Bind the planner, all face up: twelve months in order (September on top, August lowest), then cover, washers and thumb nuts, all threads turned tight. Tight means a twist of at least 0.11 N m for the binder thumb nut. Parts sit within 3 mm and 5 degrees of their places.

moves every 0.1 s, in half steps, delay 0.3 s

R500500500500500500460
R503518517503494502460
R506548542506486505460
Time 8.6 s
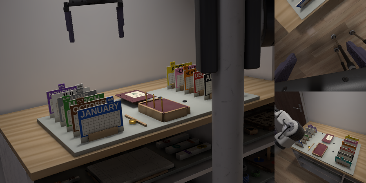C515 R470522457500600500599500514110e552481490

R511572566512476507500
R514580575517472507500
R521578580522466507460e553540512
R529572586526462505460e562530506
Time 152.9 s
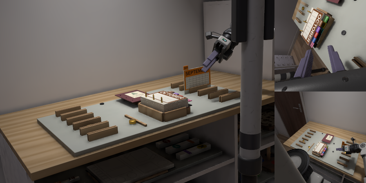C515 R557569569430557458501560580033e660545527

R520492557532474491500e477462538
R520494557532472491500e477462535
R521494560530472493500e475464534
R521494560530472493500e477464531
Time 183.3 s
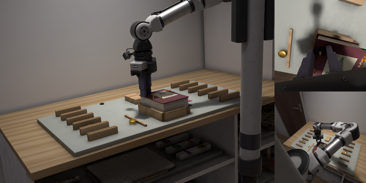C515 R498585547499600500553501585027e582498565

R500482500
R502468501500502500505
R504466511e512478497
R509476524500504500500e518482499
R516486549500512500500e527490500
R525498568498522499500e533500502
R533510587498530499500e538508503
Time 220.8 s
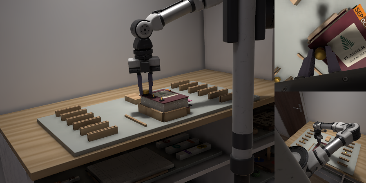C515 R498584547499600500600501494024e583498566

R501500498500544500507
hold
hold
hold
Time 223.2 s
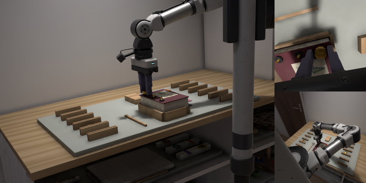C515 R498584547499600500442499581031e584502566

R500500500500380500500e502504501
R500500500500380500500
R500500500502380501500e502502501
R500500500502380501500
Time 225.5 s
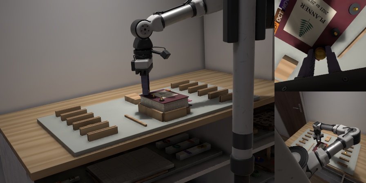C515 R498584547499600500479500402024e584505567

R500500500497620500500
R500500500497620500500e498492499
R502500501499620502500
R502500501500620500500e500492500
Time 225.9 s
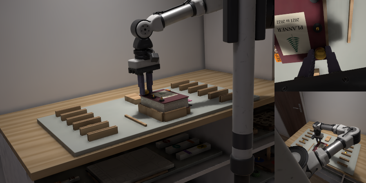C515 R498584547499600501415499447024e584504567

R502500501500620500500
R502500501500620500500e498490499
R503500500499618502500
R503500500499618502500e503492500
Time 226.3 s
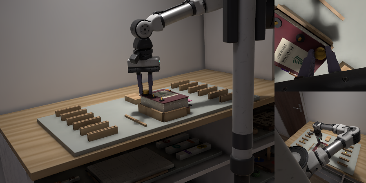C515 R498584547499600500404499528024e584503567

R503500500498620499500
R503500500498620499500e498488499
R503500500498620499500
R504500498498620499500e498490499
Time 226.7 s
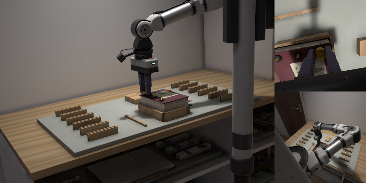C515 R498584547498600500456499590024e584502566

R504500498498620499500
R504500498497618500500e501490498
R504500498497618500500
R504500498497620500500e501488498
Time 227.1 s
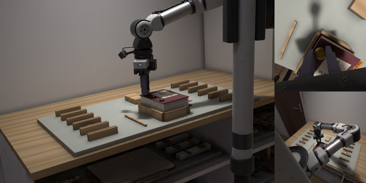C515 R498584547499600501537500593024e583501566

R502500497497620500500
R502500497499620502500e498488499
R502500497499618502500
R502500497499616502500e500486497
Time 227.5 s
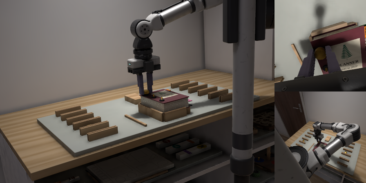C515 R498584547499600500594501535024e583499566

R502500497499598502500
R501500498499576502510
R501500498499542502507
R501500498500516500500
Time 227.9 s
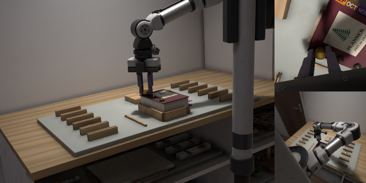C515 R498584547499600501590501456024e583497566

hold
R498500499500492500500
R500500500500454500500e500498500
R500500500500412500500
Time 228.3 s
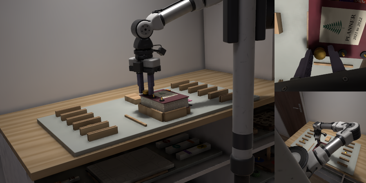C515 R499584547499600500575501434033e583497565

R500500500500386500500e502506501
R500500500500380500500
R500498500503380500500e502508501
R500500500503380500500
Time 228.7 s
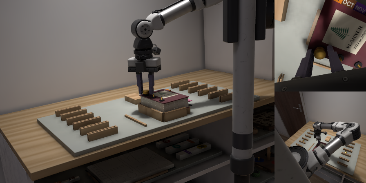C515 R499584547499600500595501469031e583497566

R500500500501380498500e499506502
R500500500501382498500
R498500499500382500500e500502500
R501502498500380500500
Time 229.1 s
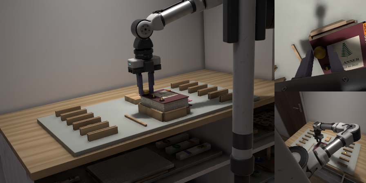C515 R499584547498600501587501550031e583499566

R500500500501380498500e503506502
R500500500501380498500
R499498502501380498500e502502501
R500500500500380500500
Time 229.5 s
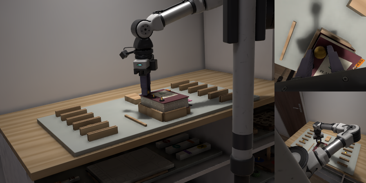C515 R499584547498600500522500598031e584501566

R500500500502380501500e502502501
R500502500502382501500
R500500500503382500500e500500500
R500500500501380498500
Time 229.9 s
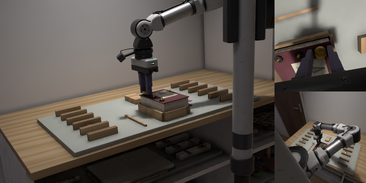C515 R498584547499600500442499581031e584502566

R500500500501380498500e502502501
R500500500500380500500
R500500500500380500500e502502501
R500500500501382498500
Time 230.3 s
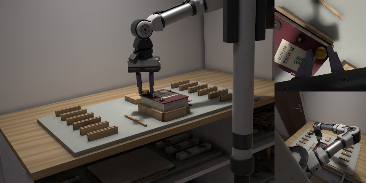C515 R498584547499600500401499512031e584503567

R500500500503382500500e500500500
R500500500502384501500
R500500500500400500500e502502501
R500500500500424500500
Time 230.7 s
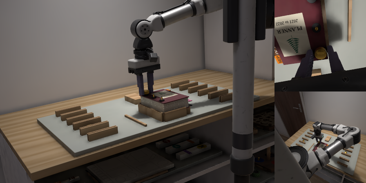C515 R498584547499600500424500435031e584504567

R500500500500458500500
R500500500500484500500
hold
R500500500500500500469
